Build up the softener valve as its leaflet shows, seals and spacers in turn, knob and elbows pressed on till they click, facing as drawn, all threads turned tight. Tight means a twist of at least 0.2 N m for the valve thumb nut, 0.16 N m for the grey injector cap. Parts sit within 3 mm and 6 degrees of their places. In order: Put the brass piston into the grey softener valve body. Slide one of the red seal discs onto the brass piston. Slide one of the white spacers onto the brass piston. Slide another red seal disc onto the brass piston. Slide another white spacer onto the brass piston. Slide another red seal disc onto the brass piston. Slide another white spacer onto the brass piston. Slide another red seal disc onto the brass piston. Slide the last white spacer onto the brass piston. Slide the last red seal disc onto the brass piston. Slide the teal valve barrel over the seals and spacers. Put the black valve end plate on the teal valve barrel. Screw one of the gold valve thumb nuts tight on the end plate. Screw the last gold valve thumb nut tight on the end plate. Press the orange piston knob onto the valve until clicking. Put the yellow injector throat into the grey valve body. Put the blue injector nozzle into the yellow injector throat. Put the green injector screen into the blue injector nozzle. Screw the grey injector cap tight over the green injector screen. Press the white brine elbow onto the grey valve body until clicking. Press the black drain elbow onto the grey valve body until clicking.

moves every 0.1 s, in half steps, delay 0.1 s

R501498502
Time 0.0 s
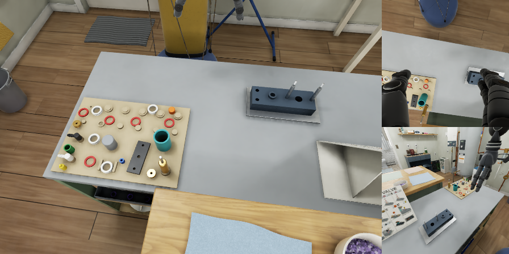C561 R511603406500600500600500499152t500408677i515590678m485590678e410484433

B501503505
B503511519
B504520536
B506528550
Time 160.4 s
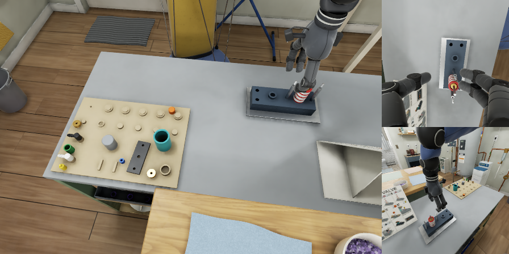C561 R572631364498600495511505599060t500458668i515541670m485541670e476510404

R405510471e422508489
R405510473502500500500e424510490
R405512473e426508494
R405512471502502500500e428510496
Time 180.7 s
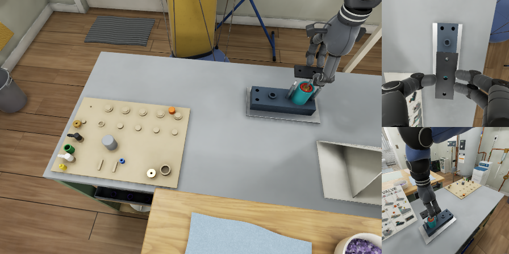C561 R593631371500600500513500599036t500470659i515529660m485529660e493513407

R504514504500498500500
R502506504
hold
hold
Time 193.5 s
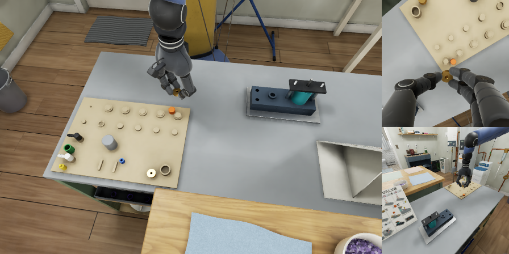C561 R494638362500600500427500569013t500482676i515517678m485518678e402520410

R607482515500504498500e581490471
R607482515e591468479
R604480513500502500500e591466483
R604480513500504500500e591486481
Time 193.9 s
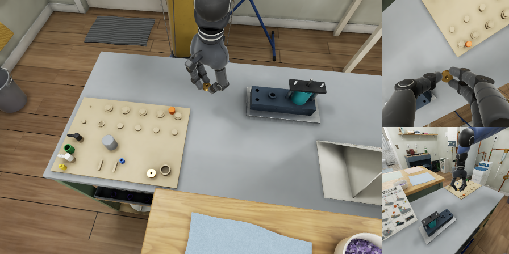C561 R517635364500600500429500570013t500482676i515517678m485518678e422514405

R605482515e584496483
R603482515498504498500
R603482515
R607482515500502500500
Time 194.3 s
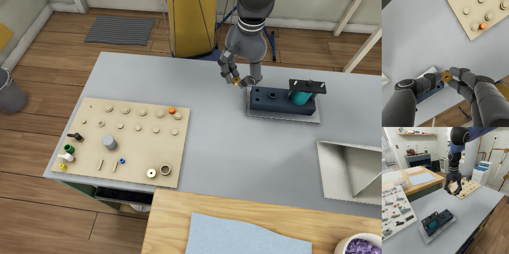C561 R540631367500600499431501572013t500482676i515517678m485518678e441513402

R607482515500504500500
R606482513e594502497
R604482513498504498500e600478509
R603484515e605468517
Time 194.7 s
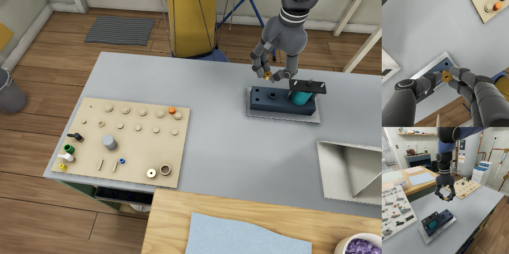C561 R563628370500600500433500574013t500482676i515517677m485518678e463510402

R595490515498502500500
R582504511500502500500
R560520508500502498500
R538528505
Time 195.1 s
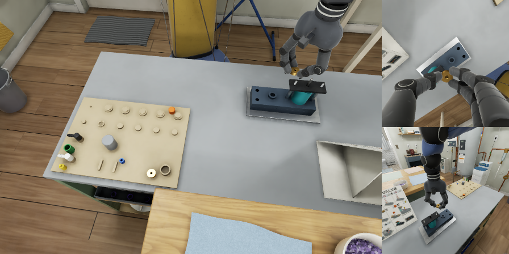C561 R581629373500600500434500575013t500482676i515517677m485518678e480511405

R518524503
R508514504
R502506504
hold
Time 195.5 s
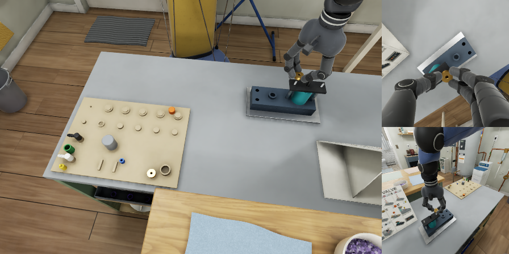C561 R583634373501600500434501575013t500482676i515517677m485518678e483514404

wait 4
R502498504
hold
hold
hold
R502506500
R502514498
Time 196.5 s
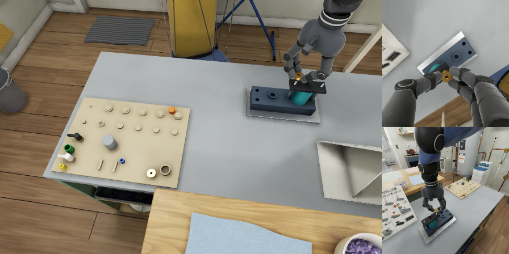C561 R583634373501600499434501575013t500482676i515517677m485518678e483514404

R502518498
R502514500
R502512504
R500514502
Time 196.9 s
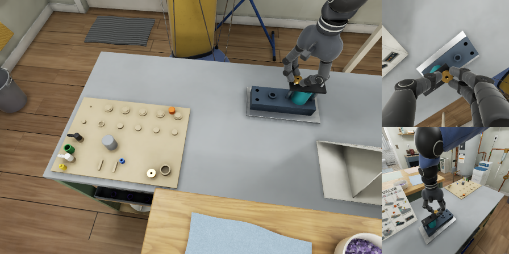C561 R583638372501600500434501575013t500482676i515517677m485518677e483517403

R500508502
hold
hold
R500498502500530500500i500492498m500489496
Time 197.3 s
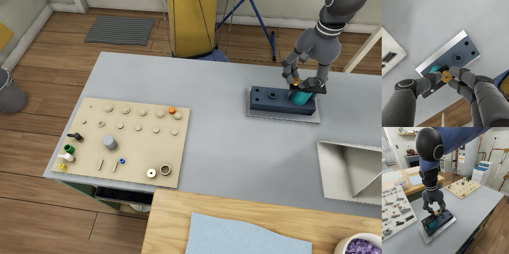C561 R583640372501600500434501575013t500481676i515517677m485518677e484518403

R498498502500560500500e502522494
R498498502500570500500
R498498502500570500500
R498498502500570500500e504504500
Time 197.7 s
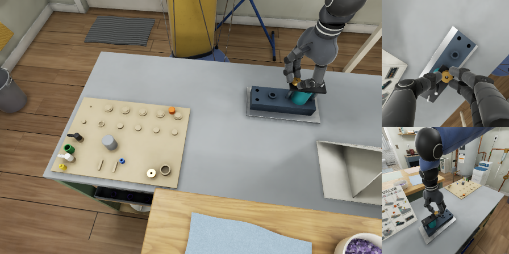C561 R583640372501600500471501596013t500481676i515517677m485518677e482522402

R498498502500566500500
R498498502500544500500
R498498502500520500500
R500498502498508502500
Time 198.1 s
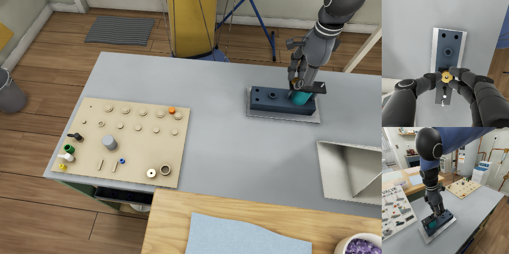C561 R583640372501600500510500599013t500482676i515517678m485518677e481523402

R500498502
hold
hold
hold
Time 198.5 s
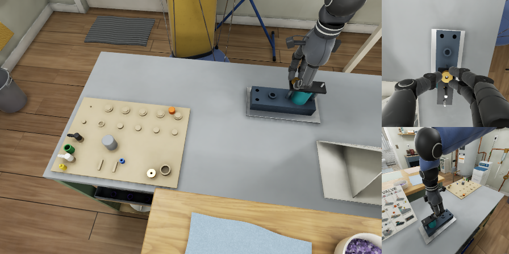C561 R583640372500600499513501599013t500482676i515517678m485518677e482522402

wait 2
R500498502500498500500t500506498i500496499m500494498
R500498504t500501500i500499500m500499500e504498502
R503500516t500498500i500502500m500502500
R501500528t500497500i500503500m500503500
R489500530t500498499i500505500m500505500
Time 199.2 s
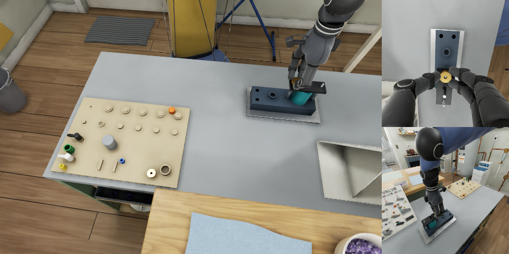C561 R582640374500600499513501599022t500474677i515518678m485519678e481521402

R477500531t500497499i500509500m500508500
R477502537t500498498i500509500m500508500
R487500540
R503498540
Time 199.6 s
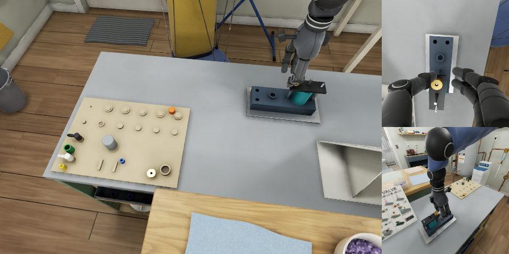C561 R578640380501600499512501599035t500469676i515527678m485527678e476521401

R519498533
R533498525
R540498515t500501500
R546498500t500499501
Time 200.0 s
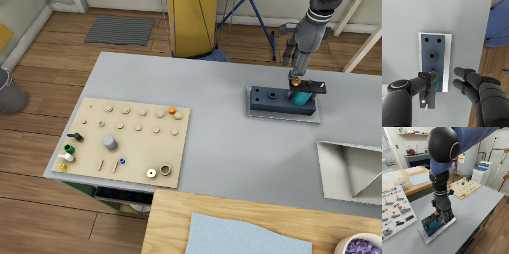C561 R583640386500600499513501599033t500473675i515528678m485528678e480522402

R542498485t500496502
R529498473t500495502e532500507
R513498468t500494502
R497498466t500493502
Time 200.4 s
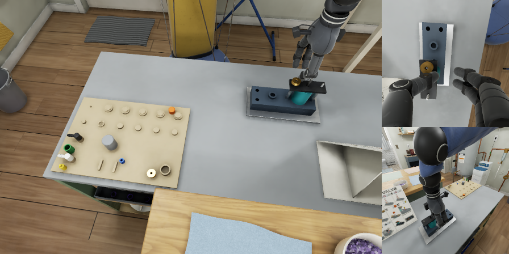C561 R590640381500600500512500599032t500473675i515528678m485528678e487522403

R481500469t500492502
R469498477t500493502
R458498489
R458498505
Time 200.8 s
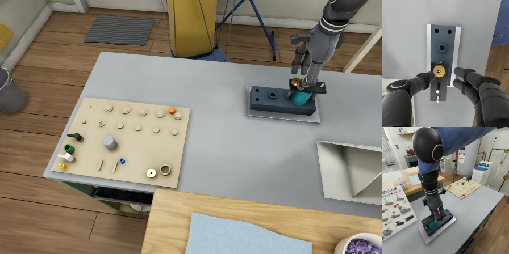C561 R584640376500600500512500599041t500465678i515528678m485528678e482522402

R465498519t500502500
R477496529t500504499
R489498534t500505499
R503498534
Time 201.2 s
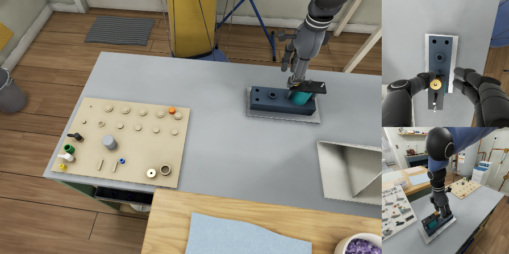C561 R578640381501600499512501599039t500467678i515528678m485528678e476521401

R517498533t500504499
R531498525t500503499
R540498515
R546498498
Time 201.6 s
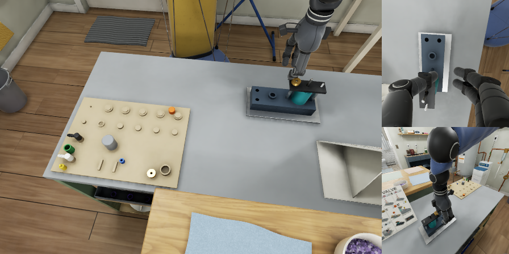C561 R583640386500600499513501599032t500474676i515528678m485528678e480522402

R542500485e542502509
R527500473t500496501
R515498465t500494501
R497498466
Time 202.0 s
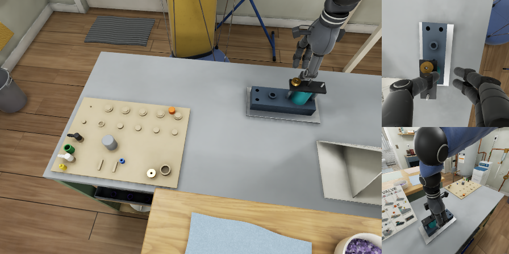C561 R590640381500600500512500599031t500474675i515528678m485528678e487522403

R481498469t500493502
R467498477t500494502
R458498489t500495501
R456498505t500499500
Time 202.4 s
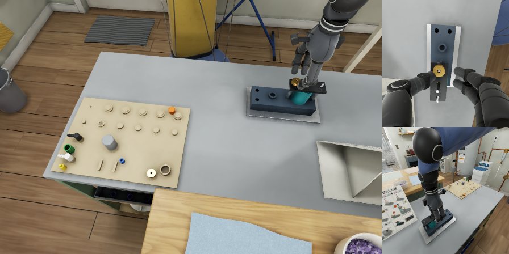C561 R584640376500600500512500599041t500465678i515528678m485528678e482522402

R463496517t500502500
R477498529t500504499
R489498534t500504499
R505500534t500504499
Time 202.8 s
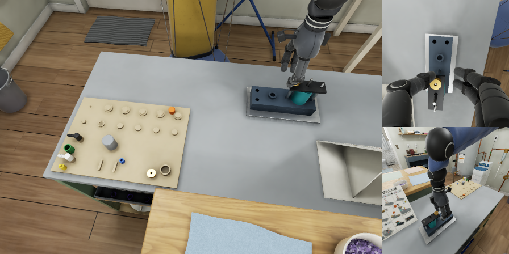C561 R578640381501600499512501599039t500467677i515528678m485528678e476521401

R517498531
R531498525t500504499
R540498515
R546496500t500501500e544506507
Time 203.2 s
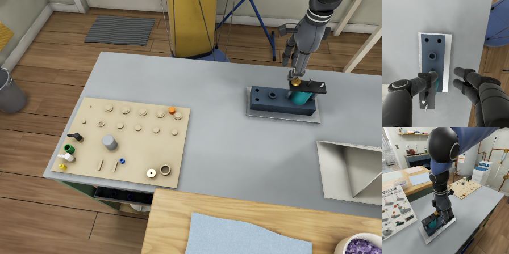C561 R583640386500600499513501599032t500474675i515528678m485528678e480522401

R542498485t500497501e542502509
R529498473t500496502
R515498467t500494502
R497498466t500494502
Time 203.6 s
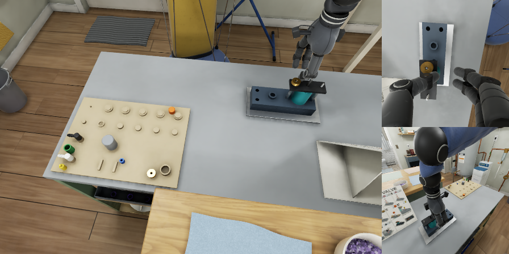C561 R590640381500600500512500599031t500474676i515528678m485528678e487522403

R483498469t500493502
R469498477t500493502
R460498485t500494501
R470498491t500498500
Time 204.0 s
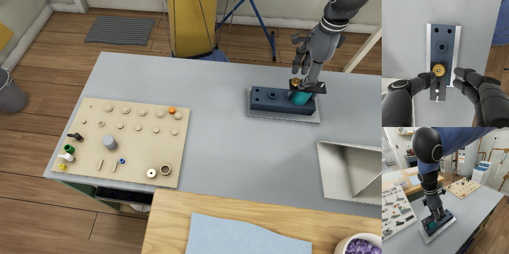C561 R585640375500600500512500599040t500466678i515528678m485528678e483522402

R488498494t500501499
R500498498t500503499
R504498500t500504499
hold
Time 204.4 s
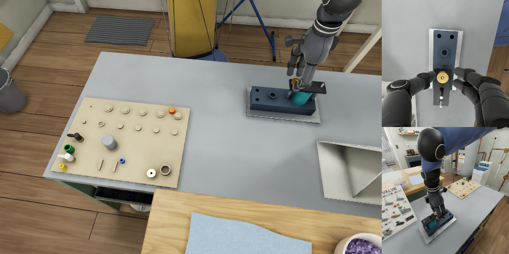C561 R583640374500600500512500599038t500468677i515528678m485528678e482522402

hold
hold
hold
hold
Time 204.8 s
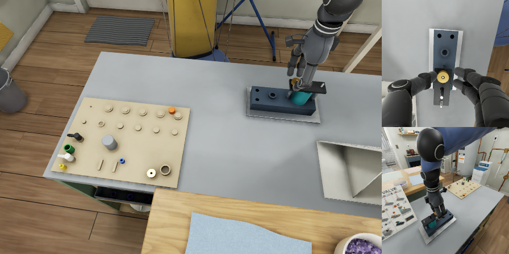C561 R583640374500600500512500599036t500470677i515528678m485528678e482522402

R502498506
R498498512
R487498516
R475496521
R475496531t500503499
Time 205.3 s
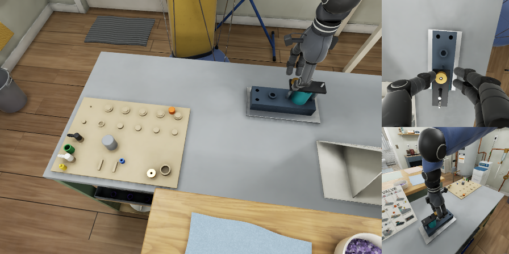C561 R581640376500600499512501599038t500467677i515528678m485528678e478522401

R487498536t500504499
R503500536e502500500
R519498533
R533498525t500502500
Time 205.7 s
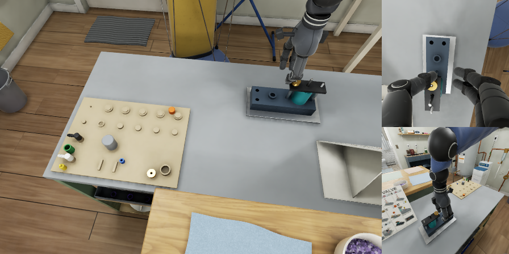C561 R579640383500600499512501599036t500470676i515528678m485528678e477521401

R540498513
R542498499
R540498485t500497501
R529498473t500496501
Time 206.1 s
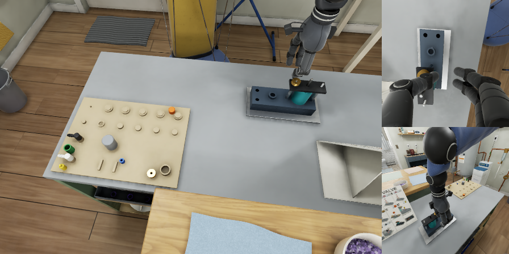C561 R586640385500600500512500599031t500475675i515528678m485528678e485522402

R515498467t500494501
R497498466t500493502
R483498469t500492502
R469498477t500493502
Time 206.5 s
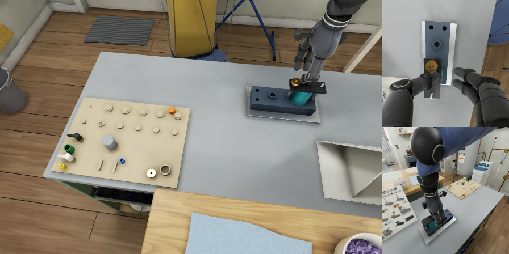C561 R589640378500600500512500599033t500473676i515528678m485528678e486523403

R456498487t500494501
R454498503e462496493
R463498517t500501499
R477496529t500503499
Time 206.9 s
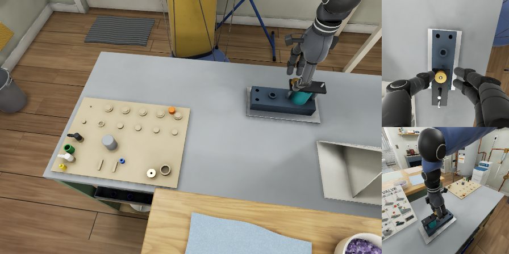C561 R580640376501600499512501599040t500465677i515528678m485528678e478521401

R491498536t500504499
R503498534
R515498532
R531498525t500503500
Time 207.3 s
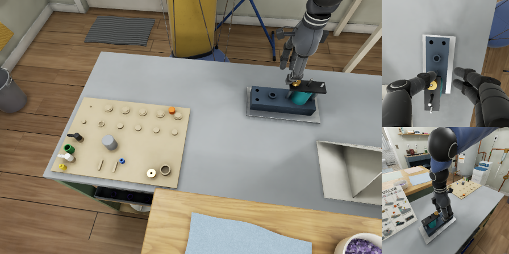C561 R578640383500600499512501599038t500468677i515528678m485528678e477521401

R542498515
R548498498
R542500485
R527500473t500496501
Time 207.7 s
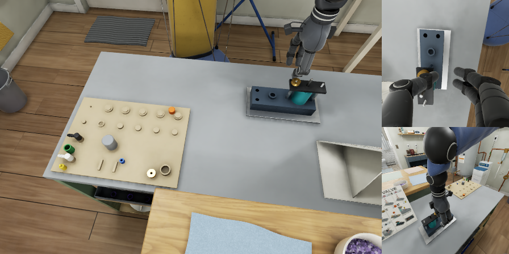C561 R586640385500600499512501599032t500474676i515528678m485528678e485522402

R515498465t500495501
R497496466t500493501e506500502
R483496469t500492502
R469496477t500493502
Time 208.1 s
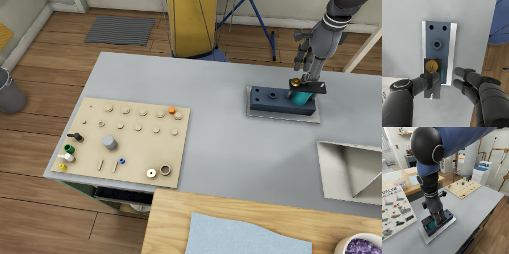C561 R589640378500600500512500599033t500473676i515528678m485528678e487522403

R460498485t500494501
R470498491t500499500
R490498494t500501500
R502498498t500503499
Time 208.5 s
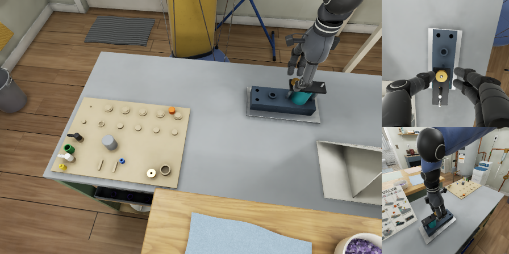C561 R582640375501600500512500599040t500466677i515528678m485528678e481522402

R504498500t500504499
hold
hold
hold
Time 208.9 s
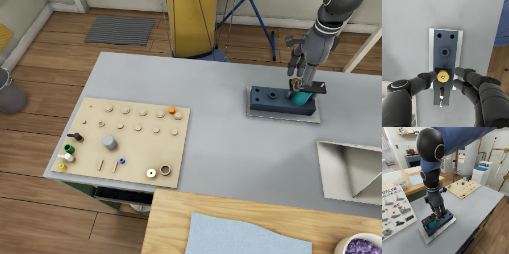C561 R583640374500600500512500599037t500469676i515528678m485528678e482522402

hold
hold
R502498508
R500498512
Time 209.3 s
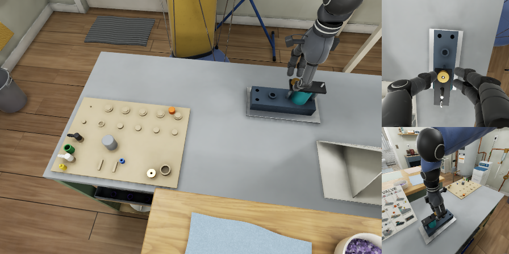C561 R583640375500600500512500599036t500469676i515528678m485528678e482522402

R487498516
R473498521t500502500
R475498529
R487498536t500504499
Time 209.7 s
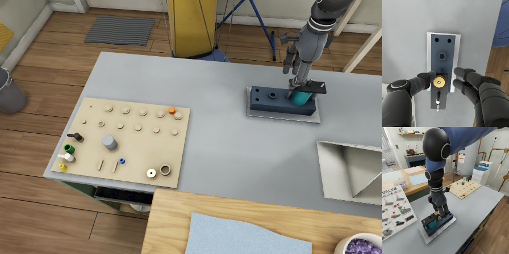C561 R578640378501600499512501599037t500469677i515528678m485528678e476521401

R503498538
R519498535
R533498525t500502500
R538498513e540500507
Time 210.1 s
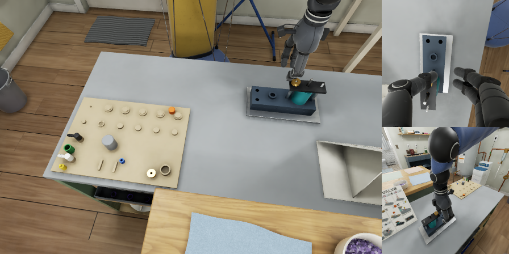C561 R581640385500600499512501599034t500472676i515528678m485528678e478522401

R542498499t500499501e540504507
R540498485t500497501e538506507
R527498473t500496501e530510505
R513496466t500495501e516510501
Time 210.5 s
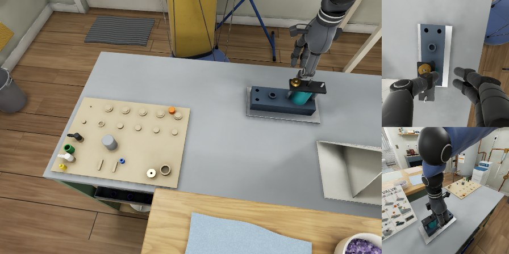C561 R589640383500600500512500599031t500475676i515528678m485528678e486522403

R495498466t500494501e506506500
R481498469t500494501
R469498477t500493501
R460498487t500495501
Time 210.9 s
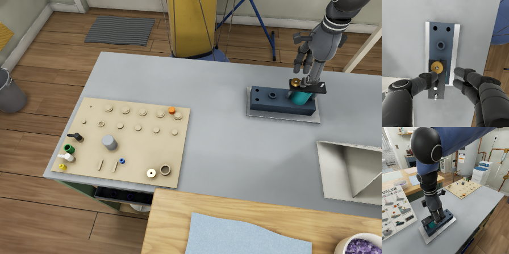C561 R587640376500600500511500599038t500468677i515528678m485528678e485522403

R472498493
R490496494
Rt500503500
hold
